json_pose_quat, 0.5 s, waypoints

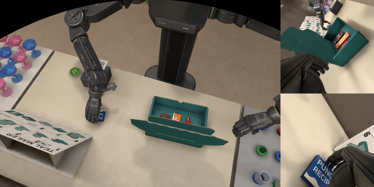R 597 -233 14, 8 -16 -98, 97 25 4, 54, tips 13 5 105, 18 71 106, 4 71 106, -11 69 102, -23 68 92. L 517 393 152, 32 0 -95, -26 96 -9, 62, tips 13 -3 104, 18 -77 105, 3 -77 105, -10 -77 102, -23 -78 91. Base. Camera 900 115 942, -45 -18 -87, -33 94 -2
{"right": {"position": [0.597, -0.233, 0.014], "rotation": [0.081, 0.612, 0.785, -0.041], "gripper": 0.054, "thumb": [0.013, 0.005, 0.105], "index": [0.018, 0.071, 0.106], "middle": [0.004, 0.071, 0.106], "ring": [-0.011, 0.069, 0.102], "little": [-0.023, 0.068, 0.092]}, "left": {"position": [0.517, 0.393, 0.152], "rotation": [0.159, -0.138, 0.977, -0.025], "gripper": 0.062, "thumb": [0.013, -0.003, 0.104], "index": [0.018, -0.077, 0.105], "middle": [0.003, -0.077, 0.105], "ring": [-0.010, -0.077, 0.102], "little": [-0.023, -0.078, 0.091]}, "base": [0.000, 0.000, 0.000]}

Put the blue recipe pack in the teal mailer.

{"right": {"gripper": 0.036, "thumb": [0.014, 0.030, 0.101], "index": [0.018, 0.058, 0.104], "middle": [0.004, 0.064, 0.104], "ring": [-0.011, 0.065, 0.103], "little": [-0.023, 0.067, 0.092]}, "left": {"thumb": [0.012, -0.003, 0.105], "ring": [-0.011, -0.077, 0.102], "little": [-0.023, -0.078, 0.090]}}
